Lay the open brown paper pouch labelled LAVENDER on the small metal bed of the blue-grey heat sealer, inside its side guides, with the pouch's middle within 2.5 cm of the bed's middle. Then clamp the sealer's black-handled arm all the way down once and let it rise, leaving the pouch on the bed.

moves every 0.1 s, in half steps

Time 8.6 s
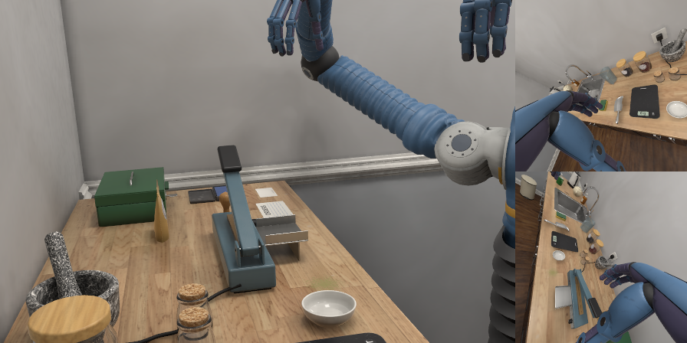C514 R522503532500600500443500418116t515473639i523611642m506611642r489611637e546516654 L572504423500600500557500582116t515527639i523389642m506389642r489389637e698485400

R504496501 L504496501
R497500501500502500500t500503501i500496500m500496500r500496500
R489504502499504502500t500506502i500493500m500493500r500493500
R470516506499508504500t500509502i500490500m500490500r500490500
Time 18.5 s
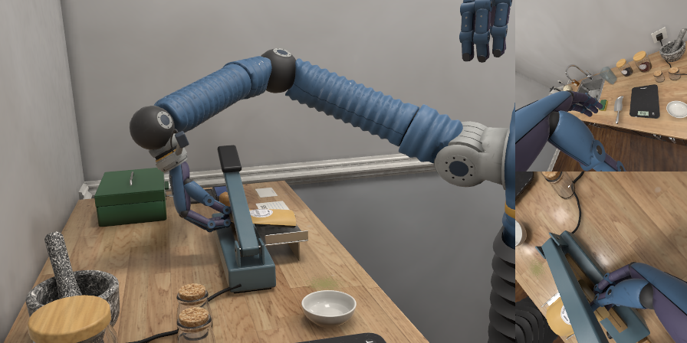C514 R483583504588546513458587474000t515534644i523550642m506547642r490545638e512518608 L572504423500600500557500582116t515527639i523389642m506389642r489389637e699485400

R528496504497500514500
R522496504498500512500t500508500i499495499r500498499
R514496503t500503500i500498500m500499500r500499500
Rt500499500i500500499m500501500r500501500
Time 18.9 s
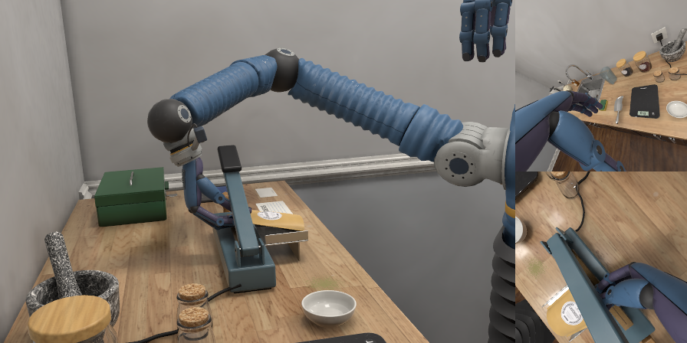C514 R487583505584553512452583473000t515535644i524550643m506547642r490545638e514518613 L572504423500600500557500582116t515527639i523389642m506389642r489389637e698485400

Ri500500499
Rt500499500i500501499m500501500r500501500
Rt500498500i500501500m500501500r500501500
Rt500496501i500503500m500503500r500503500
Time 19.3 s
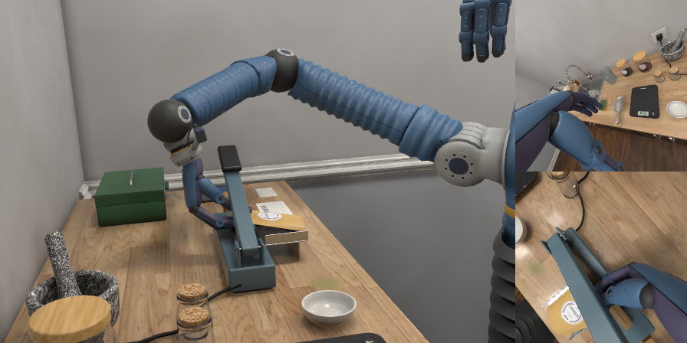C514 R487583505584553512452583473002t515534644i524552642m506549642r490546638e514518613 L572504423500600500557500582116t515527639i523389642m506389642r489389637e699485400

Rt500494501i499504500m500504500r500504500
Rt500493501
Rt500492500i500501500
Rt500492500
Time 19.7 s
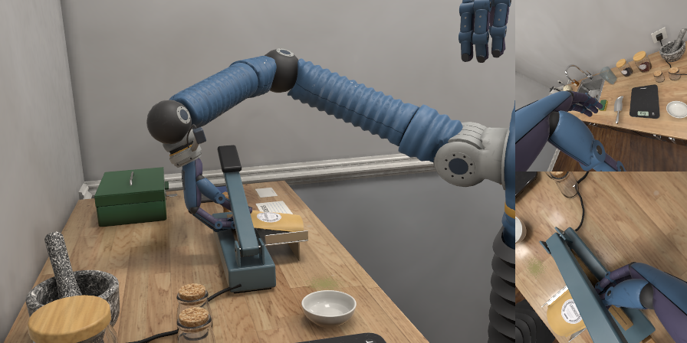C514 R486583505585552512452584473006t515532644i523556642m506551642r490550638e514518613 L572504423500600500557500582116t515527639i523389642m506389642r489389637e699485400

Rt500492500m500502500
Rt500492500
Rt500492500m500503501
Rt500491500
hold
R500492500m500504502
R490494498500500504500t501491500
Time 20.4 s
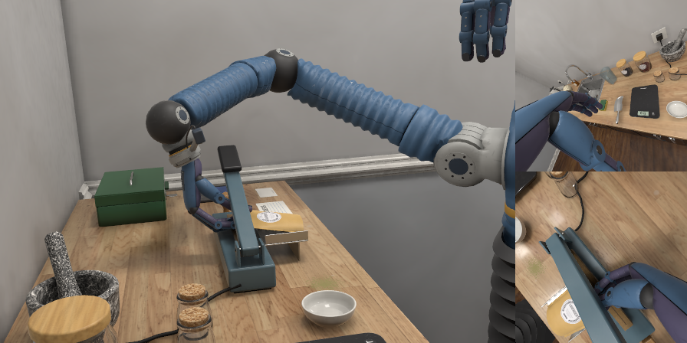C514 R486583505585552512452584473010t515528644i524556642m506551642r490550638e514518612 L572504423500600500557500582116t515527639i523389642m506389642r489389637e699485400

R482496497504502506500t501492500m500505502
R478500496512506509500
R479504494517510511500t499502500i499499500m500501500r500505499
R481506495521512512500t499505500i499498499m500498498
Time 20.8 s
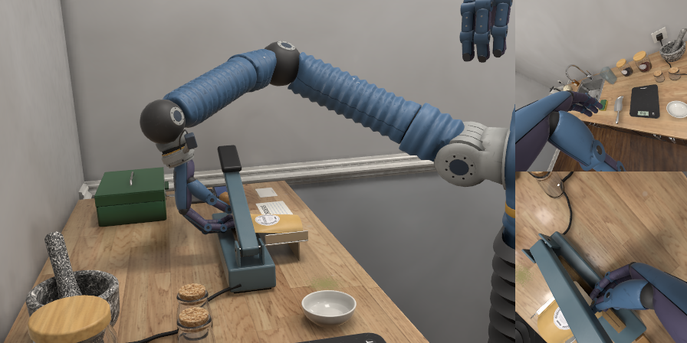C514 R481584504582556513446583483016t515524644i523555642m506556643r490553638e514514607 L572504423500600500557500582116t515527639i523389642m506389642r489389637e699485400

R480502497516508508500t499501500i499499500m500499499
R475498499509504505500t500503499
R465486502502502507500t500502500m500499500
R456468509499500515500t500507500i500497499m500498499
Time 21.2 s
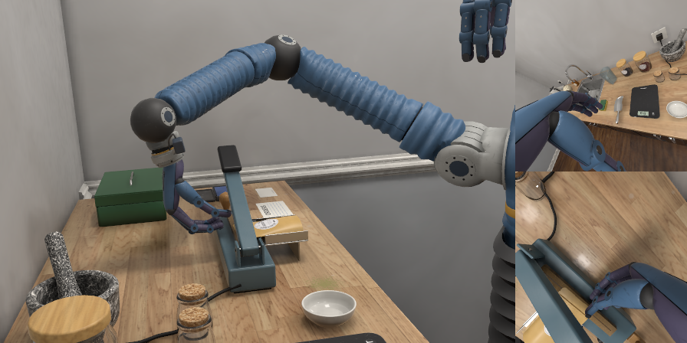C514 R474584504579559513442581490011t515528644i523555642m506554642r490555637e514510601 L572504423500600500557500582116t515527639i523389642m506389642r489389637e698485400

R458446514495496519500t500501500i500497500m500497500r500497500
R471428519490490526500i501500500m500500501
R485420522489484530500t500504500i500499500m500499500e525482535
R495416524488482532500t500501500i500499500m500499500e529482543
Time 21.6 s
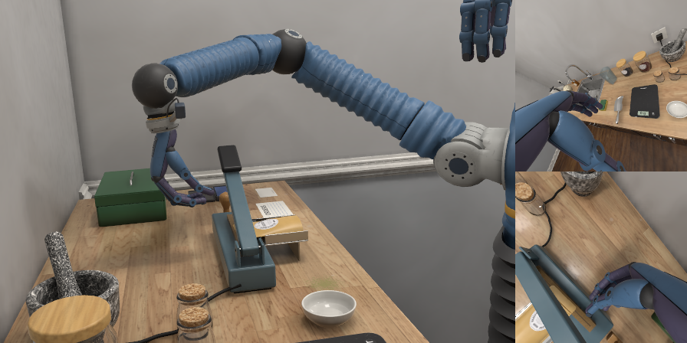C514 R467571508566574515429567479006t515532644i523552642m506552642r490552637e518506607 L572504423500600500557500582116t515527639i523389642m506389642r489389637e699485400

R499416525486480531500t500501500i500499500e525490546
R501416526486478531500t500504499i500497499m500498499
R503418527486478531500t500500499i500500501m500499500
R505420526487480529500t500504500i499498500m500498500
